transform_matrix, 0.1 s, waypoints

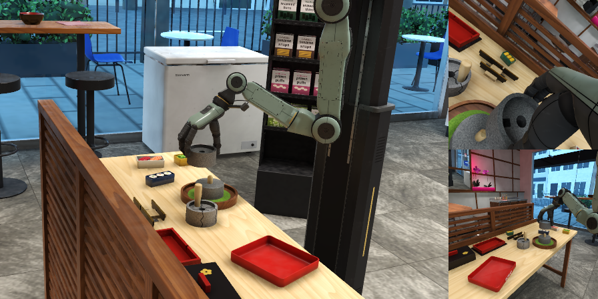R 384 -246 168, 0 -1 -100, 96 -27 0, 93, tips 19 -2 150, 28 111 150, 5 110 150, -16 106 145. Camera 1600 1214 805, -64 -70 -31, -75 65 7
matrix: 0.273 0.962 -0.001 0.384 0.962 -0.273 -0.011 -0.246 -0.011 0.002 -1.000 0.168; gripper: 0.093; thumb: 0.019 -0.002 0.150; index: 0.028 0.111 0.150; middle: 0.005 0.110 0.150; ring: -0.016 0.106 0.145

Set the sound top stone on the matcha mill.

matrix: 0.239 0.971 -0.001 0.372 0.971 -0.239 0.000 -0.209 0.000 -0.001 -1.000 0.151; gripper: 0.078; thumb: 0.020 0.027 0.152; index: 0.026 0.090 0.150; middle: 0.006 0.099 0.149; ring: -0.016 0.105 0.145
